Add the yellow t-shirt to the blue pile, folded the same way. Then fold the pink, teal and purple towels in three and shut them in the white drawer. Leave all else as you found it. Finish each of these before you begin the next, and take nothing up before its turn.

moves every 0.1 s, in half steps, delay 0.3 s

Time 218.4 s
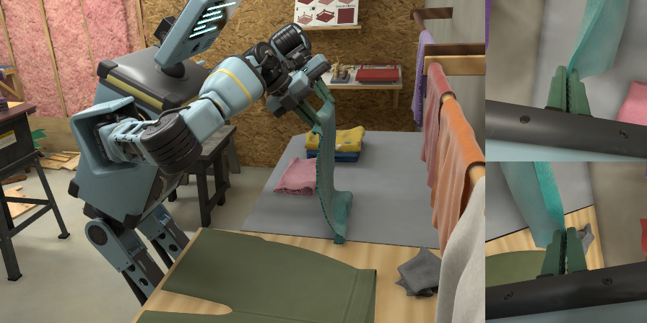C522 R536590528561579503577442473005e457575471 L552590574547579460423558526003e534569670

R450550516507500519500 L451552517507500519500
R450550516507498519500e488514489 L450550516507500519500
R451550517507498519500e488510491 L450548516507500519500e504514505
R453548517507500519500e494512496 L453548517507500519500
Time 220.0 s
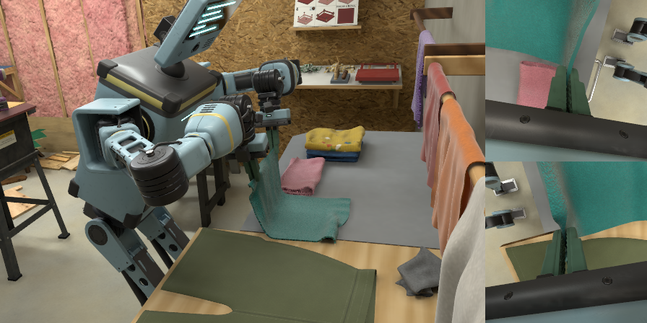C522 R497630541516597518594490467005e450589466 L513630587502597476406510532003e536586674

R477522508503500509500 L477522508503500509500
L487512505
R496504501 L496504501501500502500
hold
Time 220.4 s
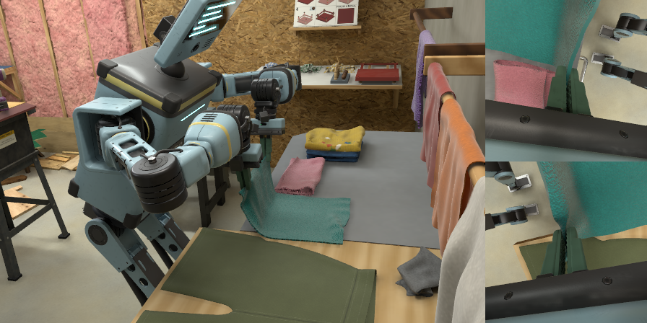C522 R491636544508597521594499467005e450593466 L507636589494597478405501532003e536590674

hold
hold
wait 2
R501500502
hold
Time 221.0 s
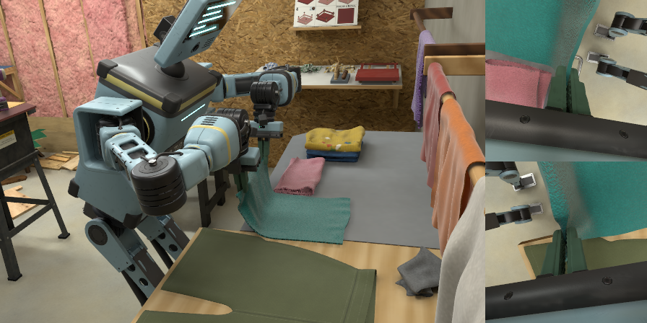C522 R490637544507597521594500467005e450593466 L506637590493597479405500533003e536591674

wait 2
R508502493501498504500 L507502495501500504500
R517504488503498508500 L514506491503498508500
R524508483503498509500 L519508487503498509500
R527510482504498511500 L522510486504498511500
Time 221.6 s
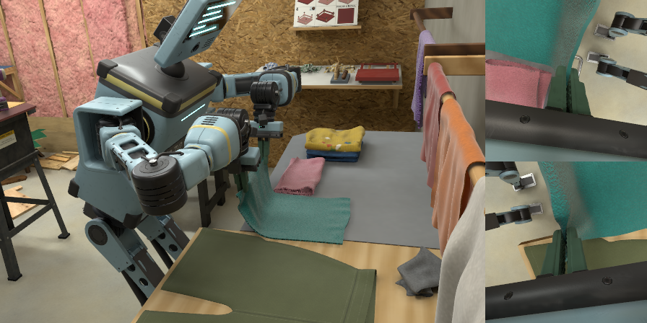C522 R490637544507597521595500467005e450593466 L506637590492597479405500533003e536591674

R530512483505498513500 L526512484505498513500
R531514485505498513500 L528516484503498514500
R533518484505498513500 L529518487503498514500
R533522486505498513500 L530522489505498515500
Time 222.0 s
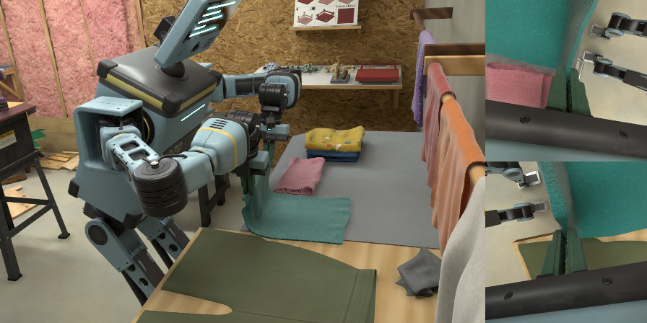C522 R496638540499597524595509469005e451595467 L510639587485597481405492531003e536593671

R532528489505500515500e522508513 L530528489505500515500
R531532491503500516500 L532532489505500515500
R531532491503500516500 L531534491505500515500e501516485
R527534492505500515500 L527534492503500516500
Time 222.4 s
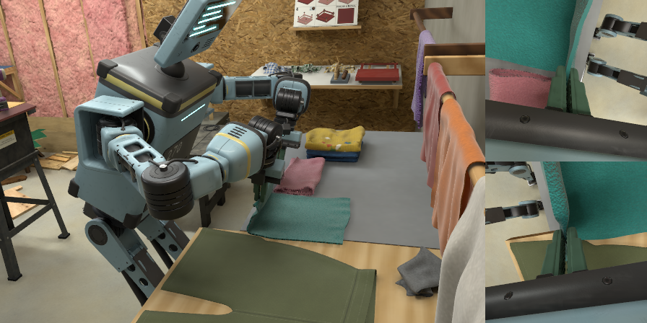C522 R502643537489595528594520471005e455598469 L517643584475596484407480530003e536598669

R523536494505500513500 L525534493503500514500
R521534495504500511500 L521534495505500513500
R520532495504500511500 L517534494504500511500
R515532495502500512500 L515532495504500511500
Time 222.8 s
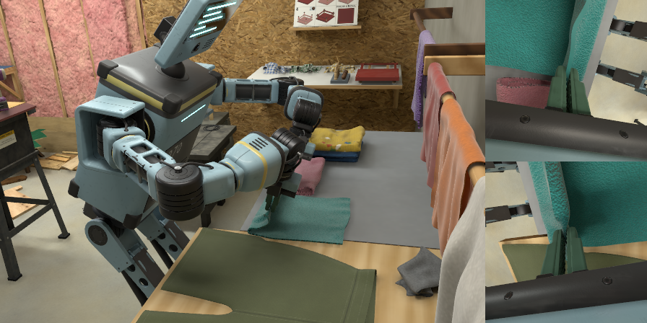C522 R509651535476592531590533472005e460602473 L524651582463592488410468529003e536602665

R511528496501500510500 L512528498503500509500
R508522497502500506500 L508522499503500508500
R504514499 L504514499
hold
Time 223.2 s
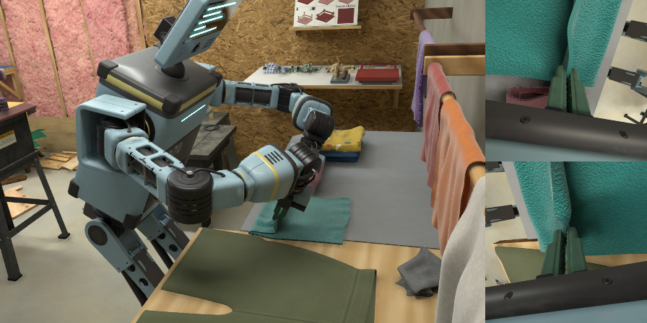C522 R513657534469589533587540473005e464605477 L527657581456589490413460528003e536606661

hold
hold
hold
hold
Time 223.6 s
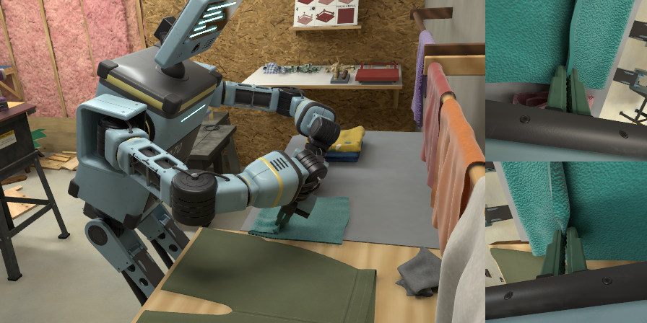C522 R513660534468588534587542473005e465606477 L528660580454588491414458528003e536608661

R500500500501500502500 L502498499
hold
hold
hold
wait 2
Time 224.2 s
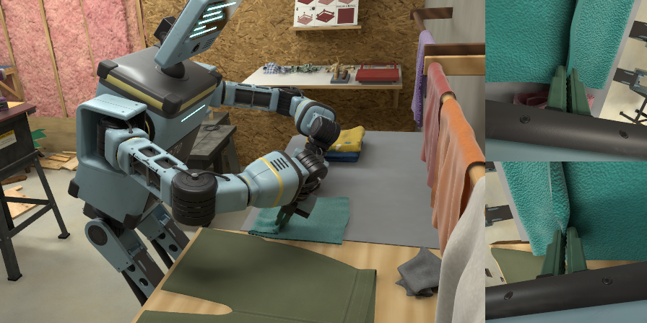C522 R513660534467588534586543473005e465607478 L528659580454588491414458528003e536607660

R500498500499500498496 L500500500499500498510
R502498499499500496505 L500498500499500496507
R502498499498500494500 L501498502499498496500
R502498499498500494509 L503500501499498496506
R502498499498500494500 L502500499498500494500
R502500499498500494507 L502500499498500494511
R502500499497500492500 L502500499497500492500
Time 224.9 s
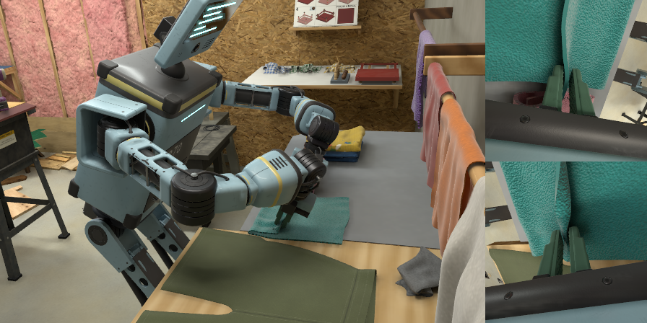C522 R514659534470589533588539473016e464606477 L528659580456589490412460527010e536607662

R504500499497502491500 L504500499499500490500
R511502496495502487500 L511502496497500486500
R519504493495500485500e496490495 L520504495494500483500
R526504491493500481500 L525504493493500481500
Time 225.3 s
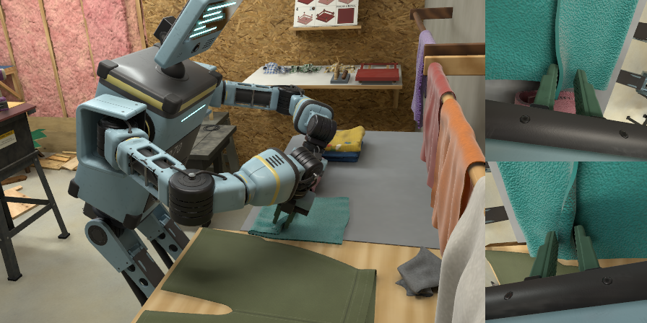C522 R514659534475592531590534472023e463606476 L529659580461591488410466528022e536606663

R531504491495500480503 L529504492493500481504e503486501
R531502491496500482500 L531502491496500482500
R528498490494500483500 L531496491496500482500
R529494492494500483500 L530494489495500485500
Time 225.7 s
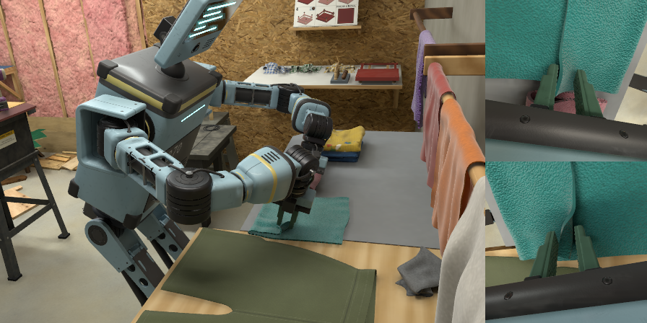C522 R519660533487595528593522470024e462604475 L533660579473595485407478529023e536604664

R531490491495500485504 L531492491495500485504
R536486489497500486500 L536486489495500487500
R541480485499500490503 L543480489497500491503
R548476481498500494500 L550474486498500494500
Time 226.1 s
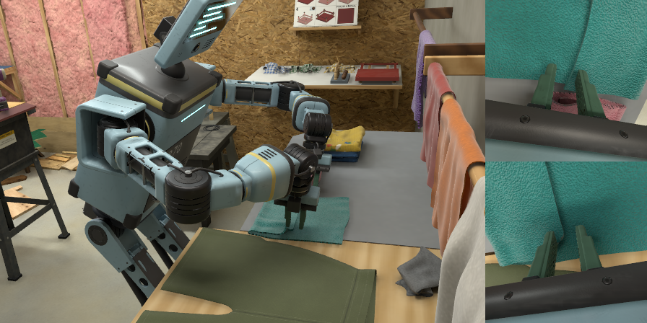C522 R525659530498597524595509470030e462603475 L540659577485597481405491530030e536603663

R552474479498500494500 L555474487498500494500
R551480482e523480517 L551480488
R547488483499500496500e524486519 L547490488501500496500
R542500487 L540500488
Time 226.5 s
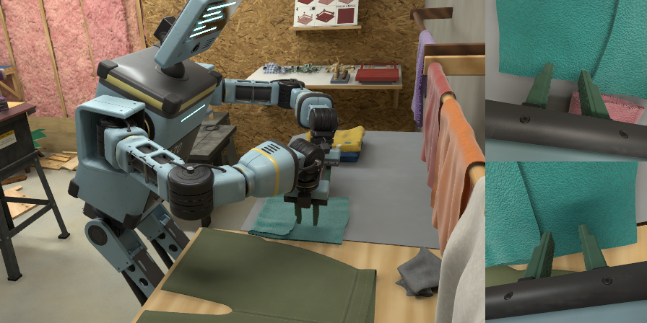C522 R536654526505597522595502470033e466601477 L551654574491597479405498530033e537600660

R534508488499500498503 L536508489499500498503
R530514489 L531514491
R527516492 L527518492
R523520494 L523520492
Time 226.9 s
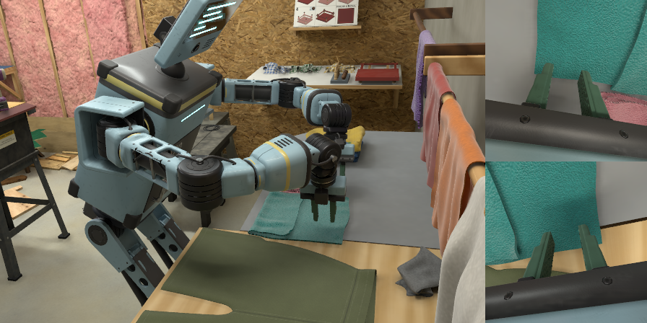C522 R545654523507597522595500470036e471600482 L560654571493597479405500530034e537600655

R520518495 L517518494
R509512497 L509512497
hold
R500500500
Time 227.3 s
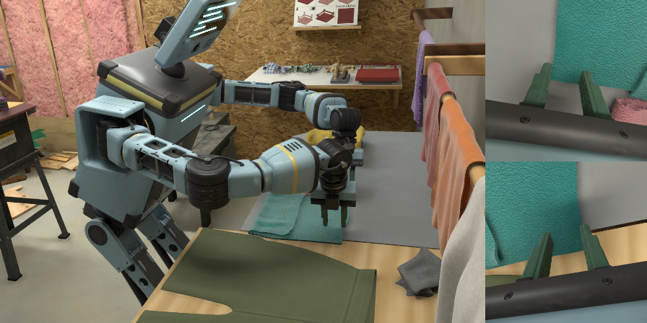C522 R550657522507597522595500470036e474602485 L565657570493597478405500530036e536602652

hold
R500502500 L501502502
R502514499 L500514500
R502528499 L497528499
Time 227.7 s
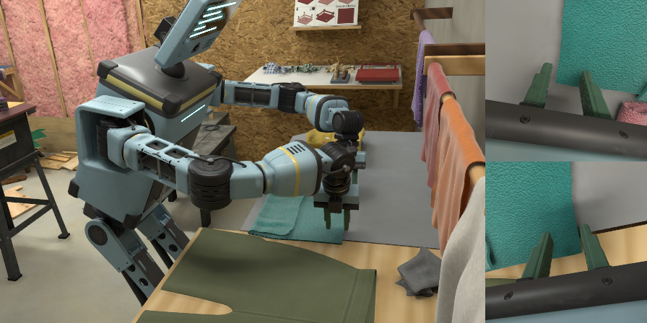C522 R551658522507597522595500470036e474602485 L565658569493597478405500530036e536602651

R503530501 L496530499
R503526501 L497524499
R502518499 L498516501
R500510500 L500510500
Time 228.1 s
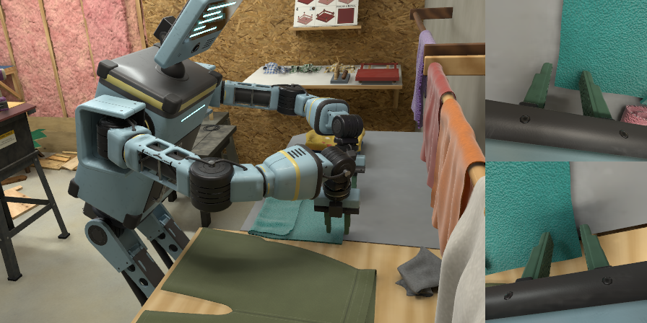C522 R551663522507597522595500470036e474604486 L565663569493597478405500530036e536604651

R500510500 L500512500
L500510500
hold
hold
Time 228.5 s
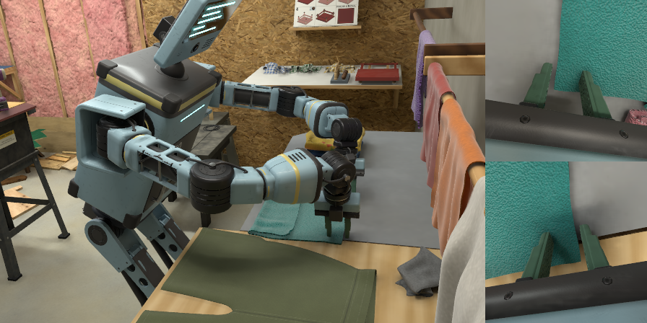C522 R551664522507597522595500470036e474605487 L565664569493597478405500530036e536605651

R500508500498500501495 L498508501500500500495
R496508501 L496508501
R496506501500500500494 L496506501500500500490
R494506502 L496506501
R496508499500500500494 L496506501502500499494
R494508500 L494506502
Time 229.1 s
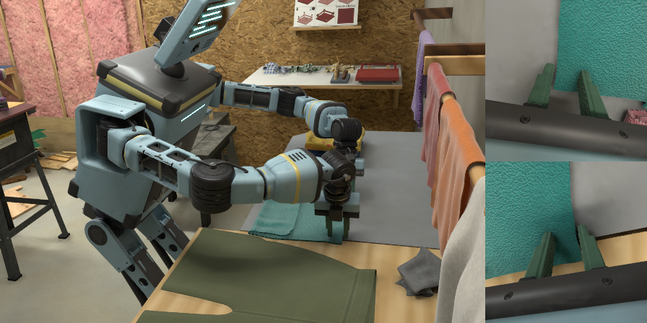C522 R551664522507597521595500470026e474605487 L564664569493597478405500530026e536605651

R494508500500500500494 L494506502500500500495
R494506500 L494508502
R494508500500500500496 L494508502500500500495
R494508500 L494506502
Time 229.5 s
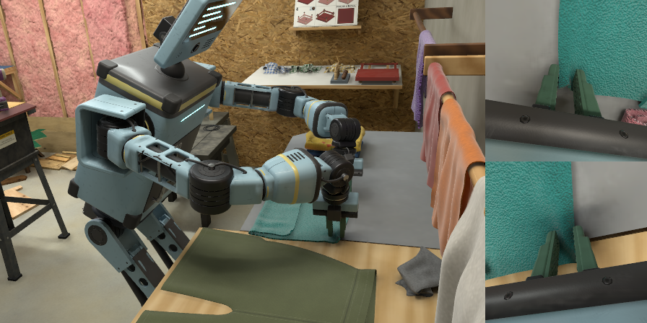C522 R549664522507597522595500470014e473605486 L563664570493597478405500530015e536605652

R494508500499500503497 L494508502500500500497
R494508500 L494508502
R494508500 L495506504
R492508501 L495508504503500501500
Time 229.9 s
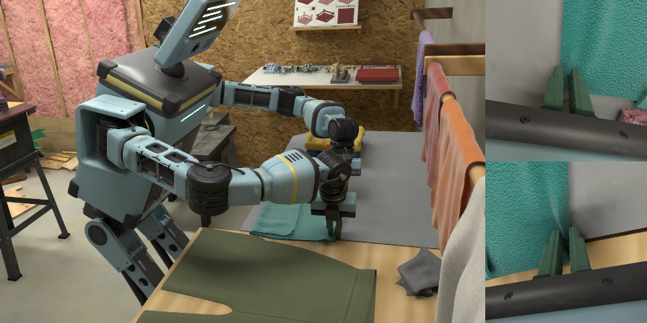C522 R549664523508597522595499470006e473605485 L562664570493597478405500530005e536605653

L494508502
R496506499
L499506503
R497508499
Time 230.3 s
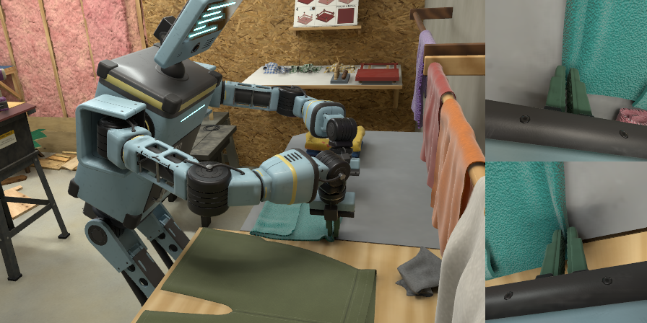C522 R548664523507597521595500470006e472605484 L561664570494597478405500530005e536605654

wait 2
R494498500500500500500 L497496503499500498500
R490486501499498498500 L492486503499498498500
R490474501499498496500 L491474503501498496500
R488468502498498494500 L489468504500498494500
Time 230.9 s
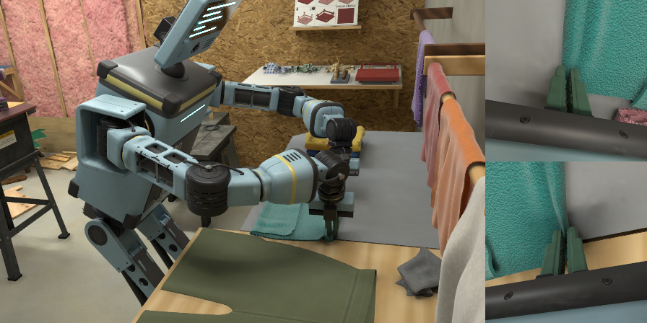C522 R547664523507597521595500470006e472605484 L561664570493597478405500530005e536605654

R484466503498498494500 L487466505498498494500
R483466506498498494500 L483466506498498494500
R479466507498500494500 L479464505498498494500
R473464508497500492500 L475464507500500494500
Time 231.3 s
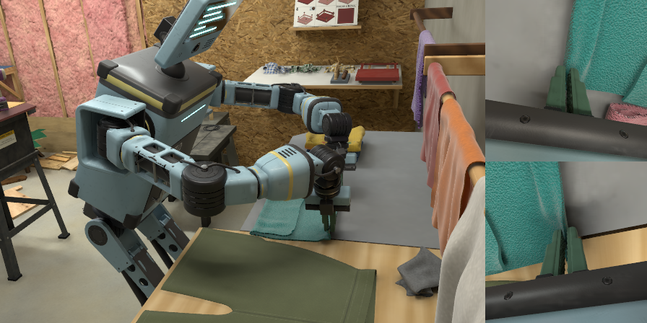C522 R545658523510597520596496471006e469603481 L559658571497597477404504528005e537603658

R469464509497500492500 L471464508499500492500
R467466510499500492500 L470466511497500491500e501478525
R464470513499500492500 L466470512497502491500e501478525
R460474514497502491500e473482478 L460474512497502492500
